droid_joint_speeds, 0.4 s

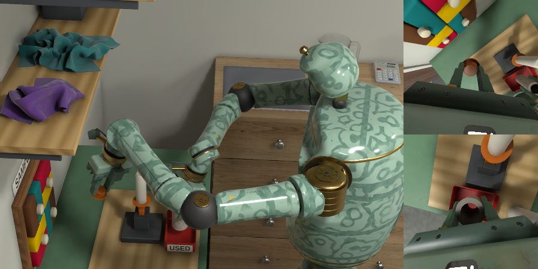R joints 80 6 -92 91 -147 86 25, 472 82 120, 30 22 -93, 61 -79 1, 47. L joints 93 34 -73 72 -144 107 142, 645 246 295, 35 1 -94, -59 -77 -23, 30. Torso joints 364. Base. Camera 64 1539 1481, 19 -79 -58, -97 -25 3

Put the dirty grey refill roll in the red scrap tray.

[-0.16, -0.02, -0.06, -0.13, -0.08, -0.16, 0.02, 0.59, 0.00, 0.00, 0.00, 0.00, 0.00, 0.00, 0.00, 0.99, 0.000, 0.000, 0.000, 0.000]
